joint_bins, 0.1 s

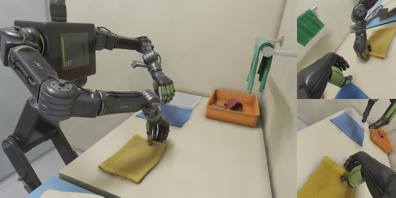R joints 69 22 -88 83 88 -52 -33, 468 13 836, 1 -8 -100, 5 100 -8, 30, tips 15 24 124, 21 69 125, 4 69 125, -13 70 121, -28 72 109. L joints 73 68 -86 129 49 -44 40, 437 168 954, 15 -10 -98, -81 56 -18, 24, tips 15 -27 125, 21 -67 125, 4 -66 126, -12 -67 122, -28 -69 109. Torso joints 440. Base. Camera 739 -710 1293, -36 87 -34, 91 40 5

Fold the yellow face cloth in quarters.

128 128 128 128 128 128 128 79 129 128 129 128 128 128 128 128 128 128 128 128 128 128 128 128 128 128 128 128 128 128 65 128 128 128 128 128 128 128 128 128 128 128 128 128 128 128 128 128 128 128
